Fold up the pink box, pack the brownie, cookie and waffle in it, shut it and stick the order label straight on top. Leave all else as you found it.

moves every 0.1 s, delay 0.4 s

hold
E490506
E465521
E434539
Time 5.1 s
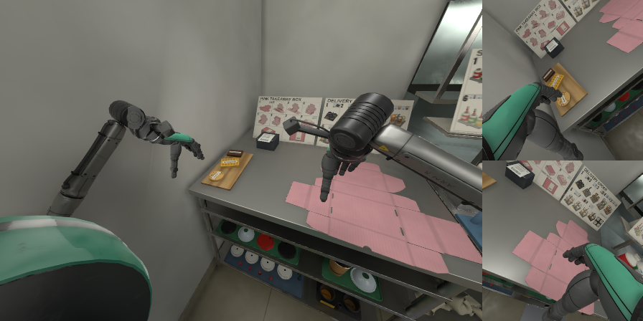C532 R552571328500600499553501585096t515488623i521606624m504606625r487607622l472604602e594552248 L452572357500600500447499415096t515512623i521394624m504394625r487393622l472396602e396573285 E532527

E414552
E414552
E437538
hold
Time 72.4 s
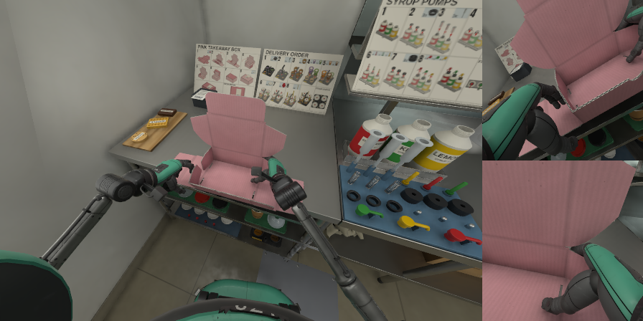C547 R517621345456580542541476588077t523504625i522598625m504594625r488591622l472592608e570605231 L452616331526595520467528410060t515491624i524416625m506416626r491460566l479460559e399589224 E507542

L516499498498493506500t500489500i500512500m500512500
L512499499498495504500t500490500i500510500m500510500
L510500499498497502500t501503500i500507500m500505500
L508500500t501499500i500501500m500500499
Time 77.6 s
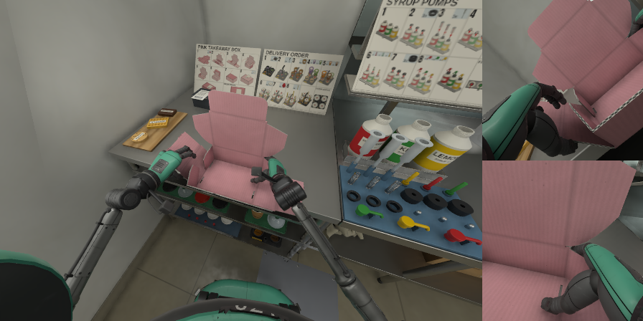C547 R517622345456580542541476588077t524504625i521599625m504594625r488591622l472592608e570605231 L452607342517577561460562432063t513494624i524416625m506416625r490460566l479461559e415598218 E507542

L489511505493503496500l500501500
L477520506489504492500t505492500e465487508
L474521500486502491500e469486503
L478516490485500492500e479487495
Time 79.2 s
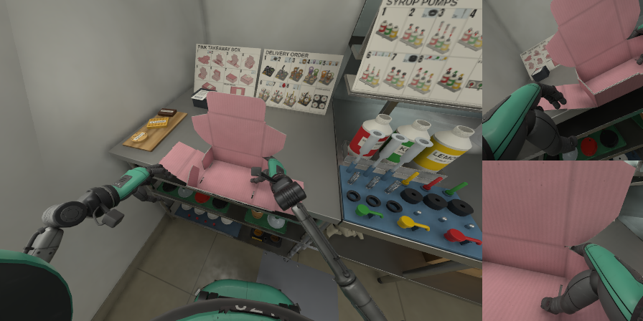C547 R517622345456580541541476588077t524504625i522598625m504594625r488591622l472592608e570605231 L435610321531589533475541412059t515491624i524416625m506416625r490460566l479461560e410588203 E507542

L497528503493496485500
L499525505494497485500i500495500
L502520509495497486500
L505514513496496489500
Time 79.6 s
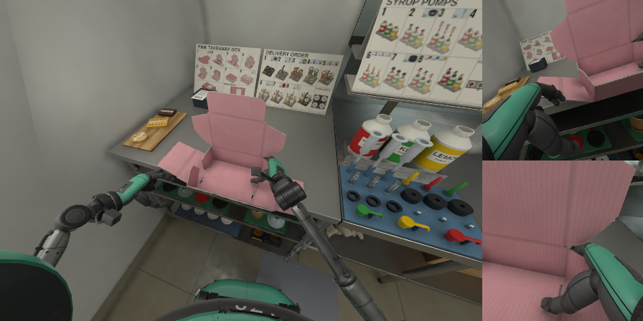C547 R517622345456580541541476588077t524504625i522598625m504594625r488591622l472592608e570605231 L434619321546584527486537408080t515501624i524405625m506405625r490460566l479461560e410589204 E507542

L508508516497496491500
L510502517499497493500
L511492514500497499500
L512484509499498505500
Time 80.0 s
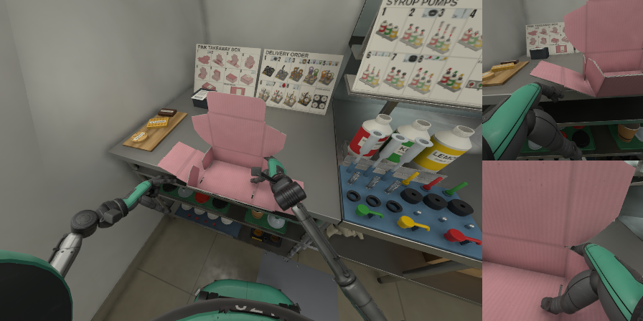C547 R517622345457580541541476588077t524504625i522598625m504594625r488591622l472592608e570605231 L435628323562575523498531405095t515508624i524398625m506398625r490460566l479461560e413593207 E507542

L514479505497498508500
L517477503496497508500
L521479504495496506500
L524482505494495504500
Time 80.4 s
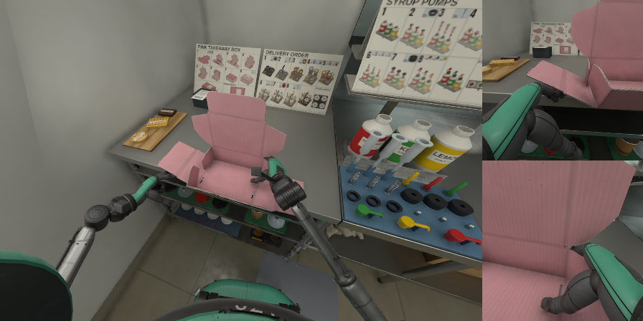C547 R517622345456580541541476588077t524504625i522598625m504594625r488591622l472592608e570605231 L439626328566571525504530405095t515508624i524398626m506398625r490460566l479461560e415596211 E507542

L524486509495494502500
L522490514495495501500
L518493521494498500500
L514495527492500499500
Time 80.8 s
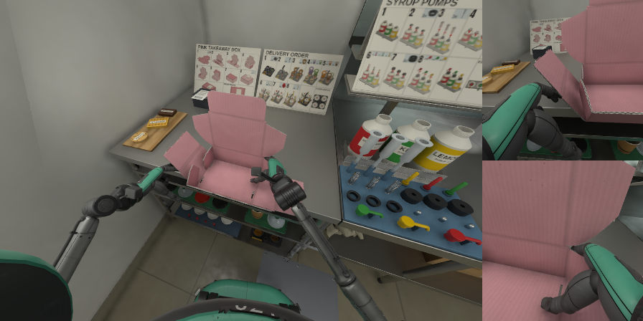C547 R517622345457580542541476588077t524504625i522598625m504594625r488591622l472592608e570605231 L446617329557579523506524403095t515508624i524399626m506398625r490460566l479461560e413595212 E507542

L511497530491501499500i501500499
L510497529491502500500
L507499519
Lt502498501i501499500
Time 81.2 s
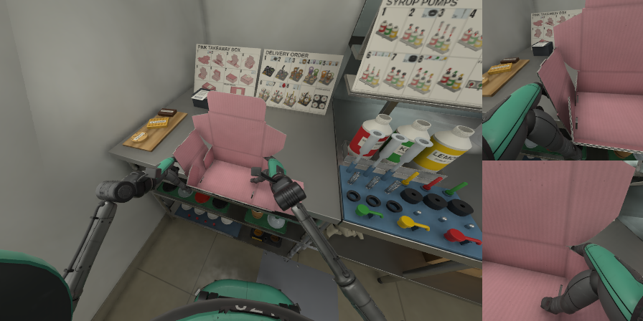C547 R517622345457580542541476588077t524504625i522598625m504594625r488591622l472592608e570605231 L454613336555581520512516402095t515508624i523398626m506398625r490460566l479461560e418600220 E507542

L502500502500500500500t503498501
hold
Lt504498501
L502501502501500501500
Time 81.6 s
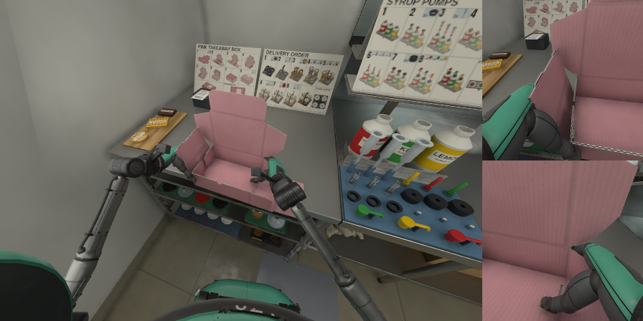C547 R517622345457580542541476588077t525505625i521598625m504594625r488591622l472592608e570605230 L457612344556582511510506401096t513509624i524399625m506398625r490460566l479461560e417601236 E507542

R499513500 L502497502506501505500t504498501
R499514500 L503493502512502509500
L504491502515503511500
L505491502515503512500t503497501
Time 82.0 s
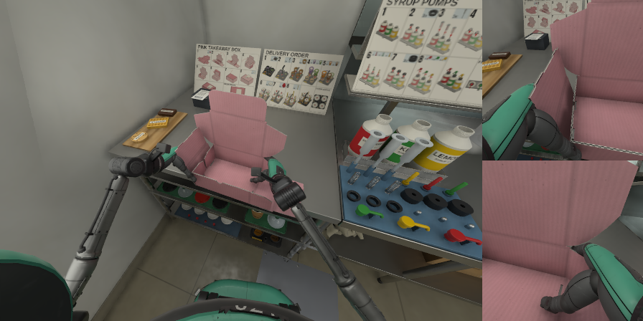C547 R517622345456580542541476588076t526505625i521598625m504594625r488591622l472592608e570605230 L457611344556582511510506401095t514509624i524398625m506398625r490460566l479461560e418601237 E507542

L506492502513504513500
L508494501510506514500i501500501
L510496500509508514500t501496501
L511498499508510513500
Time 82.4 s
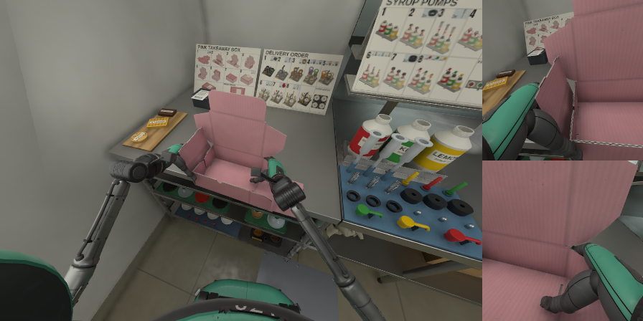C547 R517622345456580542541476588076t526505625i521598625m504594625r488591622l472592608e569605230 L457608345546586524504524403096t516509624i524398625m506398625r490460566l479461560e417600234 E507542

L511500498507512509500
L511501498507515506500t501496501
L512502497507517504500t501496501
L512503496506518504500
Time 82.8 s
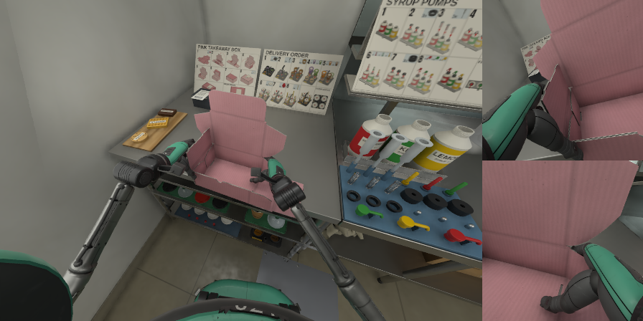C547 R517622345456580542541476588076t526505625i521598625m504594625r488591622l472592608e569605230 L460606344531589534488539408096t516509624i524398625m506398625r490460566l479461560e415599232 E507542

L512503497505518504500t501496501i504502501e471478507
L512504498503518505500t501496501i504503501e474478512
L511505499500516508500e478479517
L511506500498513511500i503503501
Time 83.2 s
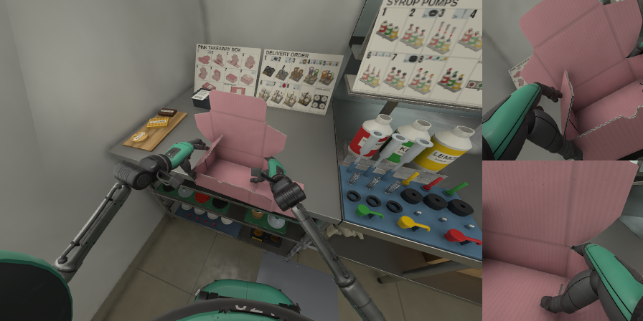C547 R517622345456580542541476588076t526506625i521598625m504594625r488591622l472592608e570605230 L463605343530588537465546418096t515509624i521396625m506398625r490460566l479461560e406595233 E507542

L510508502496507514500
L508509503494502516500t501494502
L506510505493496516500
L504510506493493515500i500500499
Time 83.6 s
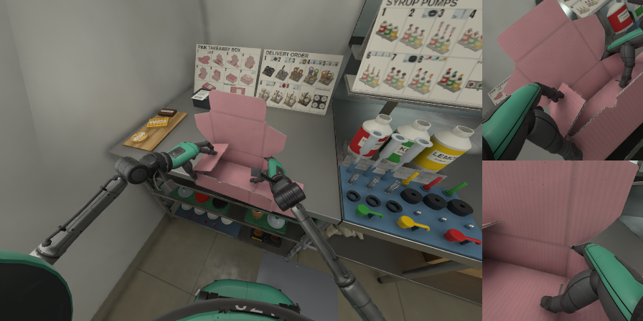C547 R517622345456580542541476588076t526506625i521598625m504594625r488591622l472592608e570605230 L467606341529590533442544431095t515509624i524399626m506398625r490460566l479461560e396587239 E507542

L503507506496494509500i499500499
L501505505498497504500i499499498
Lt501494502i499497498
Lt500494502i499497499m499503501l500499500
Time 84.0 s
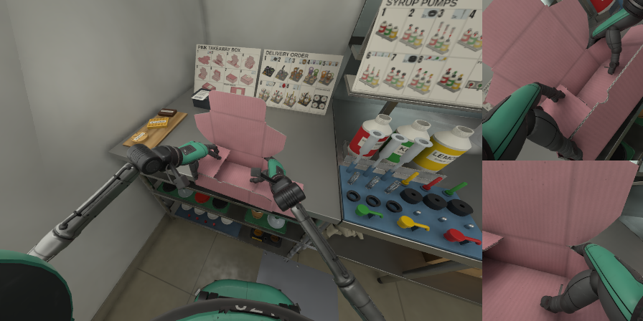C547 R517622345456580542541476588075t526506625i521598625m504594625r488591622l472592608e569605231 L469608341508596526434525429095t515509624i526400626m506398625r490460566l479461560e397586249 E507542

L500504504499498500500t500492502i499499501m499505501r500500497l500499498
L497503507499492497500t500494502i499500501m499504501
L493502510499485495500t500496501i499500500r500500497l500500497
L491502509501481494500t500492502i499501500m499505500r500500497
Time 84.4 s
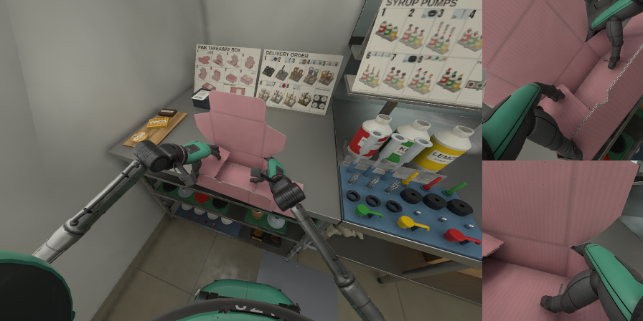C547 R517622345456580542541476588075t526506625i521598625m504594625r488591622l472592608e569605231 L468609342502597524435520426096t515509624i525400625m507397625r490460566l479461560e400587252 E507542

L491502507502480494500t500490502i500502500r500500497l501499498
L491502505502481494500t499492502r500500497l501499498
R500513501 L491502505502482494500t499495501i500500501r500500497l500499498
L494502504501488496500t499497500i500499500m500501500r500499498l500500498
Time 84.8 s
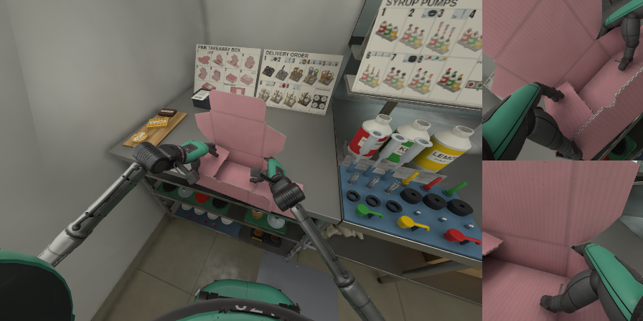C547 R516622345456579542541476588075t527506625i521598625m504594625r488591622l472592608e569605230 L467608343504597526447524418095t516508624i524399626m507398625r490460563l479461557e401589250 E507542

Lt499499500m500499500
Lt499500500i500499500m500498500r500499501l500500501
Li500499500m500500501r500500502
Lr500500503l500501502
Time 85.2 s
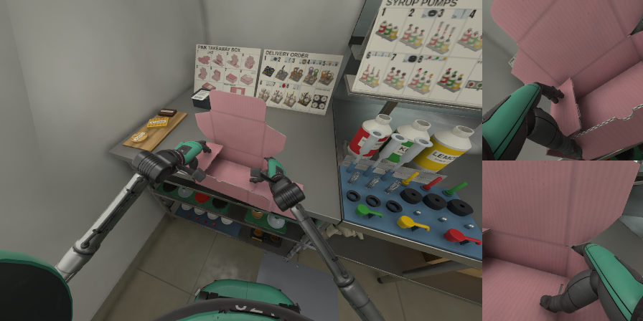C547 R516622345456579542541476588075t527506625i521598625m504594625r488591622l472592608e569605230 L463607344505595531472531409090t516505625i524398626m506402625r490460559l479459554e407594244 E507542

Li500501500m500501500r500500503l501501502
Lt500496501l501501502
L501505503t500492502i500503501m500503500
L501507503t500489502i500504501m500504500r499500497l500499498
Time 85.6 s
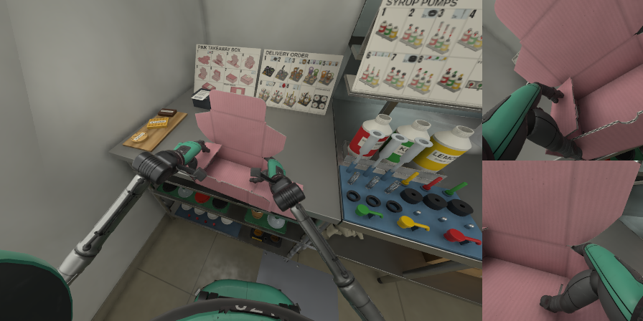C547 R516622345456579542541476588075t527506625i521598625m504594625r488591622l472592608e569605230 L463607344505595531474531409093t515507625i524398625m506401626r490459560l478460555e408595243 E507542

L501507503l500500498
L501507503l500499498
L501508503t500491501r500499497l500499498
hold
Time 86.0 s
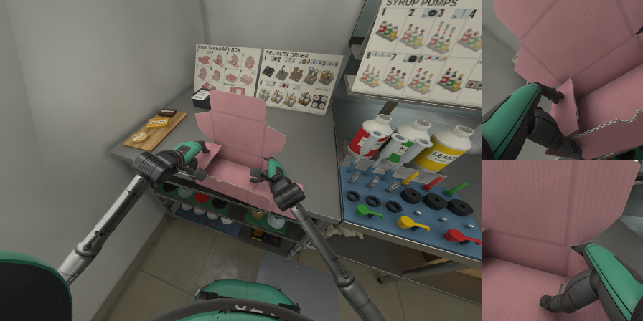C547 R516622345456579542541476588075t527506625i521598625m504594625r488591622l472592608e569605230 L463608345505595531474531409089t515505625i524400626m506403626r490459563l479461557e408595243 E507542

L501509503r500499497l500499498
hold
hold
L501509504
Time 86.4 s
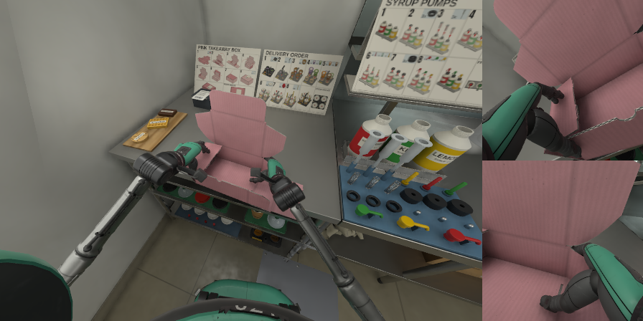C547 R516623346456579542541476588075t527506625i521598625m504594625r488591622l472592608e569605231 L463608345505595532474532409088t515504625i524399626m506402625r490458559l478459554e408595242 E507542

hold
L501510503
hold
Lr500499499l500500499
L501509504
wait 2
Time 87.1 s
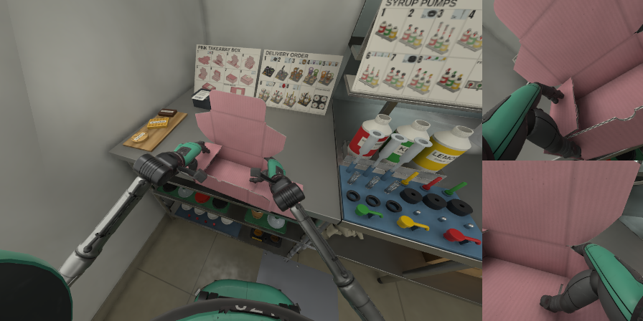C547 R516623346456579542541476588075t527506625i521598625m504594625r488591622l472592608e569605231 L463608345505594532474533409088t515504625i524399626m506402625r490458557l478459552e408596242 E507542

L501511504
L501513504
L501515503
L501516503
L501516504
L501516504
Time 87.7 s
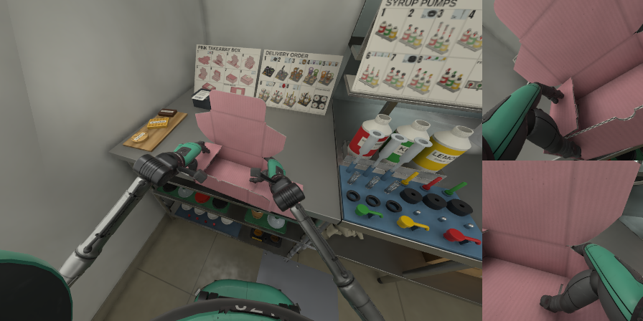C547 R516623346456579542541476588075t527506625i521598625m504594625r488591622l472592608e569605231 L463609345505594533474533409089t515504625i524399626m506402625r490457556l478459551e408596242 E507542

L501517504
hold
hold
R504507498499500497500t488499500i500495501m500499500
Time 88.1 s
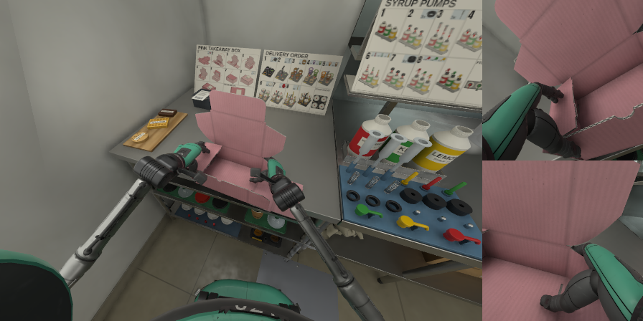C547 R516623346456579542542476588074t527507625i521598625m504594625r488591622l472592608e569605231 L463609345506594534474534410089t514504625i523398625m506401624r490457556l478459551e408596241 E507542

R508501494500501496500 L501517504
R510495493501502496500t489502500i499493501m500496500r500496500l500497501 L501518504
R510492494501502497500m500496500
R510490494500502497500i500496500m500496500
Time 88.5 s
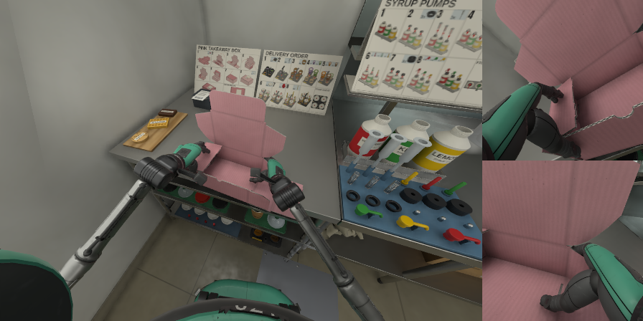C547 R516623346457580542541476588074t527507625i521598625m504594625r488591622l472592608e569605231 L463609345506594535474535410090t514504625i523398625m506400624r490457556l478459551e408596241 E507542

R511491493500501496500t499504500i500496500m500497500r500498500l500498500
R511494490499499495500t500505500i500496500m500497500r500497500l500498500
R507498493499498496500t500507500i500495500m500496500r500497500l500497500 L501518503
Rt500508499i500494500m500495500r500496500l500497500
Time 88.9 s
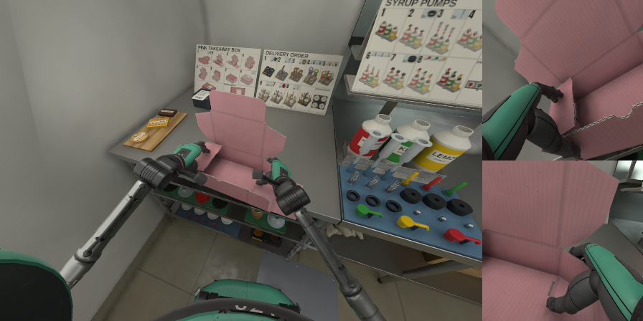C547 R520619341461581544543474587067t516508625i521591626m504590625r488588622l472590609e570605228 L463609345506593535474535410090t514504625i523397625m506400624r490457556l478459551e408596240 E507542

Rt500509498i500492499m500494499r500496500l500496500 L501518504
Rt499493499i500497499m500499500r500501500l500501500
Rt499490500m500502500 Lt501494501i500506501
Ri501499500 Lr500500501l501500501
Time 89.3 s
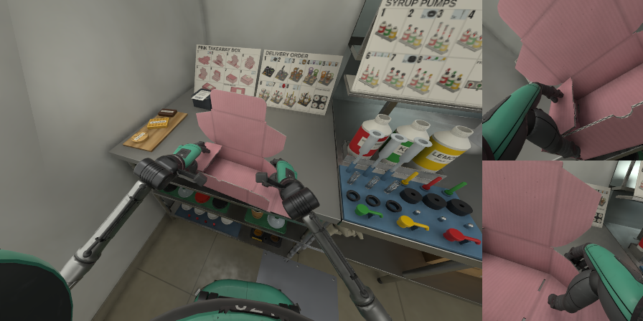C547 R524616337466584543540472587057t516515625i521588626m504585625r488585622l472586609e574605225 L463609345506593535474536410090t514504625i523397625m506400624r490457556l478459551e408596240 E507542

R501502503i501497500
R502501496499499496500 Lr500501502l501501502
R502500486497497489500
R496501483497497487500i500496500
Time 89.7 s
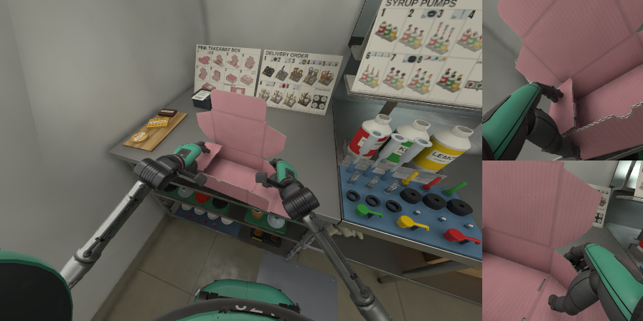C547 R524616337466584543540472587059t515511624i521586625m504584625r488585622l472586609e574605225 L463609345506593535474536410090t513504625i523397625m506400624r490457556l478459551e408596240 E507542

R485502489499499488500
R477501497500500492500 L501517502
R475500503500499496500i500496500
R476500508500498499500i500496500e487501516 L501518502
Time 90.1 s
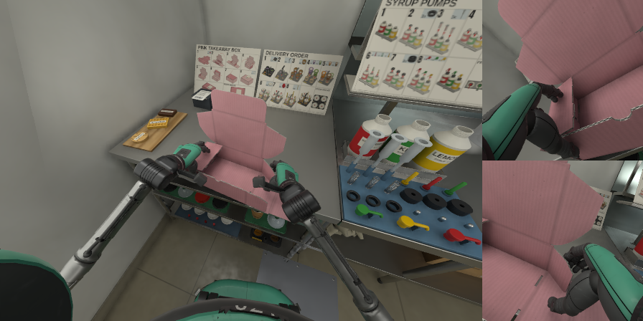C547 R524615332473588540535470589061t515509624i521586625m504584625r488585622l472587609e575604223 L463610345506593536474536410091t511504625i524396624m506398624r490458558l478460553e408596240 E507542

R479501513501498500500e496499523
R484501517501498500500e501497527
R488502519501497500500i501501500e504495527 L501518502
R492503520e502495523
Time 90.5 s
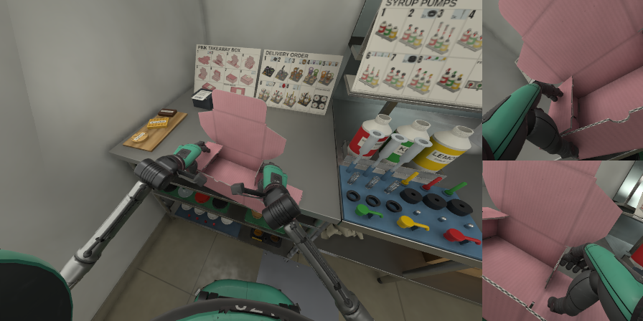C547 R515615330482590540531466589060t515509624i521583625m504584625r488585622l472587609e569606225 L463610345506593536474536410092t511503625i524395624m506397624r490458558l478460553e408596240 E507542

R496503519500498500500i501503500
R498502514499498500500 L501518501
R499502508i500502500
L501518501
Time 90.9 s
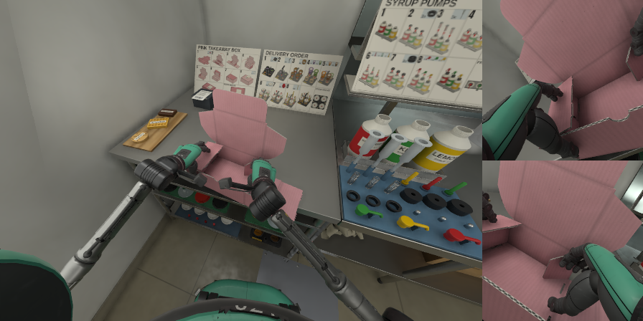C547 R508614336481589542528464589059t515509624i521581625m504584625r488585622l472587609e570604235 L463610345506593536474536411092t512503625i524395624m506396624r490458558l478460553e408596240 E507542

L501519502r500500501
hold
Rm501502500
hold
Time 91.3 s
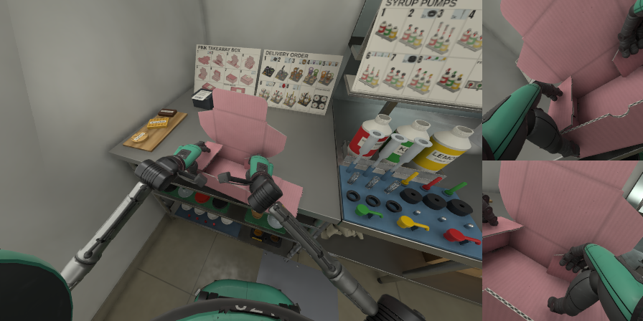C547 R507615340480589541527464590060t515509624i522584625m504583625r488585622l472587609e569603240 L463610345506593536474537411092t513502625i524393623m506395624r490458558l478460553e409596239 E507542

hold
R500503505m500502501
hold
hold
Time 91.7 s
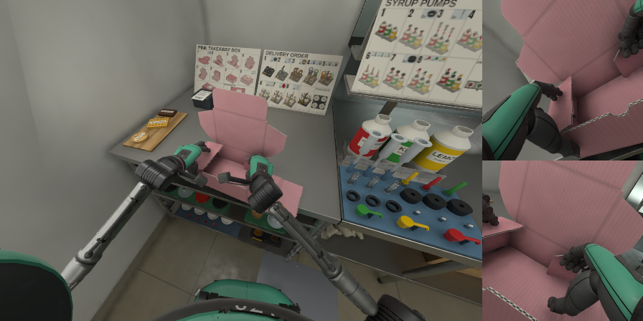C547 R507615340480589541527464590060t515509624i522584625m504584625r488585622l472587609e569603240 L463610346506593536474537411092t514502625i524393623m506395623r490458559l478460553e409596240 E507542

hold
R503502500
R513501486497501501500
R524499472495503501500
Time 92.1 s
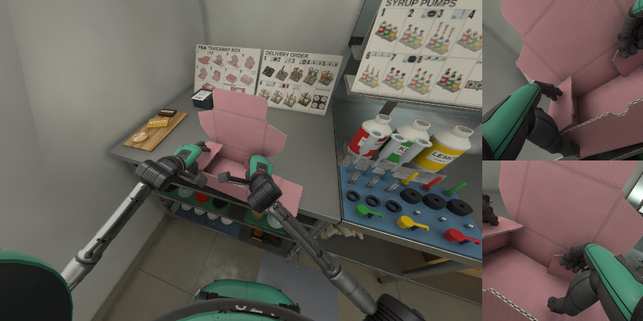C547 R507615340480589541527464590061t515509624i522584625m504585626r488585622l472587609e569603240 L463610346506593537474537411093t514502625i524393623m506395623r490458559l479460553e409596239 E507542

R531496475491504498500m500500499
R532492485487503493500m500499499
R523485491485501490500e500496519
R513477492484499489500
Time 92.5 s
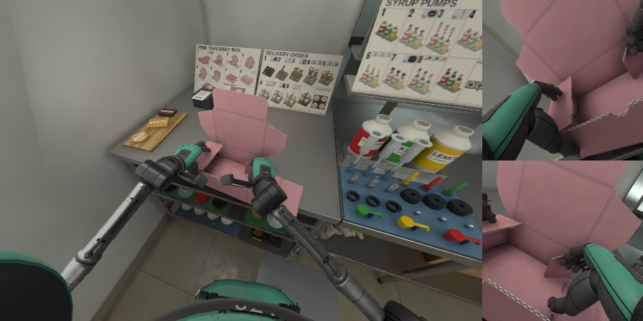C547 R510614335480590540528467590061t515509624i522584625m504585626r488585622l472587609e571604237 L463610345507593537474537411093t514502625i524393623m506395623r490458559l479460553e409596239 E507542

R508472492484497489500 L500519501
R505473492485496490500
R503484496489497494500 L501519501
R501495501495499497500
